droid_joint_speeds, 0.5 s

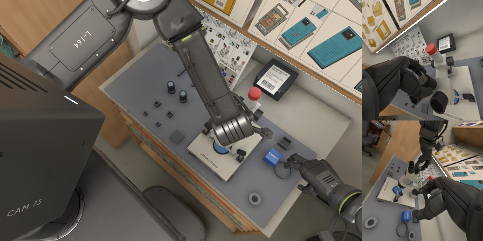R joints 113 83 -133 121 128 -33 -61, 407 -234 269, 9 24 -97, 36 90 26, 45, tips 12 11 104, 20 68 105, 5 68 105, -8 34 55, -18 33 50. L joints 113 -4 -125 110 77 -80 150, 435 -21 254, 4 -2 -100, -81 -58 -2, 37, tips 12 -14 105, 20 -64 106, 5 -65 106, -8 -34 55, -18 -33 50. Torso joints 847. Base. Camera 144 -141 883, 28 32 -91, 68 -73 -5

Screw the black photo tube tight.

[0.00, 0.00, 0.00, 0.00, 0.00, 0.00, 0.00, 0.45, 0.000, 0.000, 0.000, 0.000, 0.000, 0.000, 0.000, 0.000, 0.000, 0.000, 0.000, 0.000, 0.000, 0.000, 0.000, 0.04, -0.04, -0.04, -0.02, 0.08, 0.04, 0.04, 0.54, 0.000, 0.000, 0.000, 0.000, 0.000, 0.000, 0.000, 0.000, 0.000, 0.000, 0.000, 0.000, 0.000, 0.000, 0.000, 0.000, 0.000, 0.000, 0.000]
